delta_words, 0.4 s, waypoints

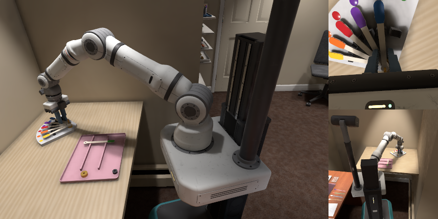R -539 565 861, 0 100 0, 39 0 92, 19. Base. Camera 615, -1 51 86, 100 2 0

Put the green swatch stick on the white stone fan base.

R right 1 up 20 near 1 cw 1 B500500500
